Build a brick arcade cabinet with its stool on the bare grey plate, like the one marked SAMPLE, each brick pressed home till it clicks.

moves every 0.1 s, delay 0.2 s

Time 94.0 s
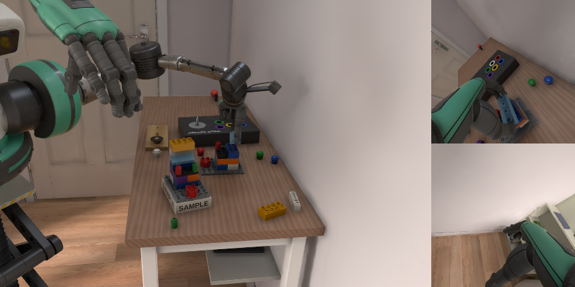C525 R465538366500600500584500446096t515488623i521606624m504606625r487607622l472604602e382532338 L521606492500600500498500400057t515491625i524419626m507419625r490457556l478458550e455560520

L497511503500495501500e500498499
L498507501e501499499
hold
hold
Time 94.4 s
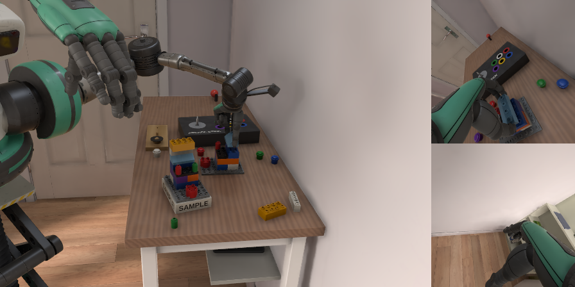C525 R465538366500600500584500446096t515488623i521606624m504606625r487607622l472604602e382533338 L519611495500600500512500401057t515491625i524419626m507419625r490457556l478458550e454557520

hold
L502504499501501499500
L504507499501501498500
L503506499e499494498
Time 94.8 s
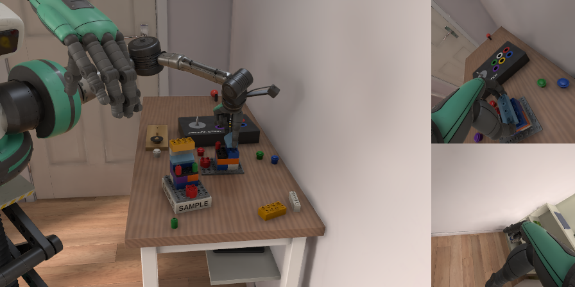C525 R465538366500600500584500446096t515488623i521606624m504606625r487607622l472604602e382532338 L519611495500600500512500401057t515491625i524419626m507419625r490457556l478458550e454557520

L501504500e499493498
L500502500e499496499
L499504500e500498499
L499505500e500496498
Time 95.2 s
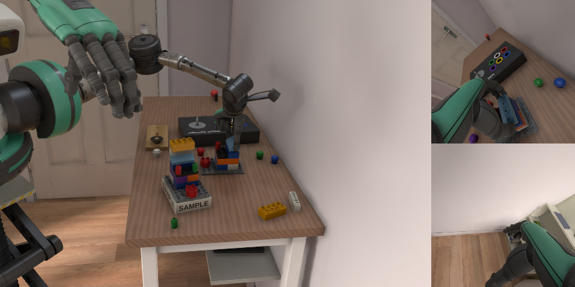C525 R465538366500600500584500446096t515488623i521606624m504606625r487607622l472604602e382533338 L520613495502600501511501401057t515491625i524419626m507419625r490457556l478458550e454556519

L499507500e500495498
L500510500e501498498
L500513500e501499498
L500515501e501499498
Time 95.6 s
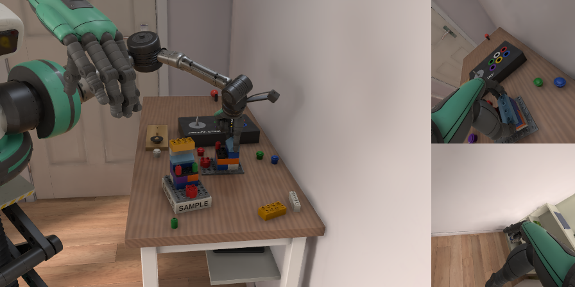C525 R464538366500600500584500446096t515488623i521606624m504606625r487607622l472604602e382533338 L520614495502600501511501401057t515491625i524419626m507419625r490457556l478458550e454554518

L500515501e501499498
Le501499498
L500515501
hold
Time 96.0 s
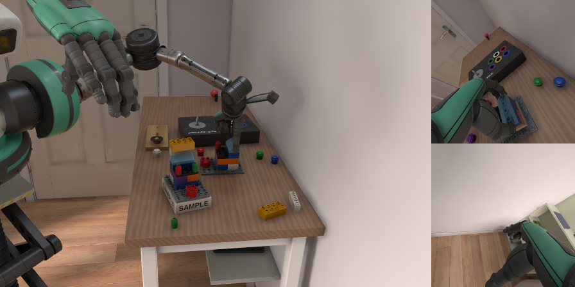C525 R464538366500600500584500446096t515488623i521606624m504606625r487607622l472604602e382532338 L520615495503600501511501401057t515491625i524419625m507419625r490457556l478458550e454552517

hold
L500510500t502464492i498518497m499518496
L500506500t501487499i499506499m500507499e500497498
L500503500t500501500i500499500m500500501e499493497
L500500500t500501500i500499500m500499500e499493497
